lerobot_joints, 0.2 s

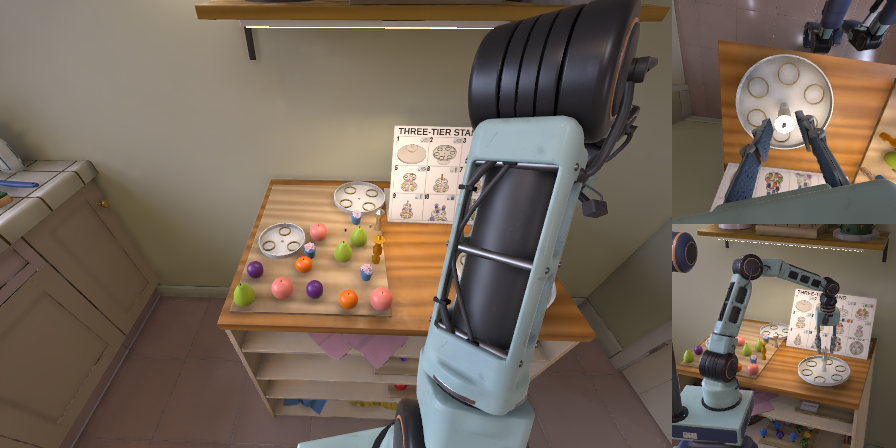R joints 16 29 -41 94 20 66 106, 375 -365 159, 0 0 -100, -20 98 0, 42. Torso joints 327. Base. Camera 2 122 620, 73 -11 -67, -15 -99 0
{"j1.pos": 16.3, "j2.pos": 28.7, "j3.pos": -41.1, "j4.pos": 93.6, "j5.pos": 20.4, "j6.pos": 65.5, "j7.pos": 105.9, "grip.pos": 30, "t1.pos": 327.2, "forward.pos": 0.0, "left.pos": 0.0, "turn_left.pos": 0.0}

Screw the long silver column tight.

{"j1.pos": 20.8, "j2.pos": 27.1, "j3.pos": -34.6, "j4.pos": 93.5, "j5.pos": 16.7, "j6.pos": 64.7, "j7.pos": 79.3, "grip.pos": 30, "t1.pos": 327.2, "forward.pos": 0.0, "left.pos": 0.0, "turn_left.pos": 0.0}
